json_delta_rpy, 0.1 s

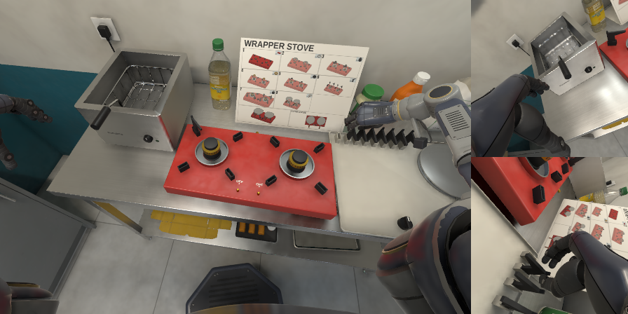R 541 -483 89, 39 -10 -91, 25 97 0, 17, tips 15 30 124, 24 63 125, 6 63 125, -10 40 66, -21 39 59. L 421 380 312, 0 0 -100, -98 20 0, 96, tips 15 12 123, 21 -106 124, 4 -106 125, -13 -107 122, -28 -104 102. Base. Head -7 57. Camera 102 -9 667, 54 -6 -84, -12 -99 0

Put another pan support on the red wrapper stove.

{"right": {"position": {"x": -0.2, "y": -0.3, "z": -5.2}, "grip": 0.14}}
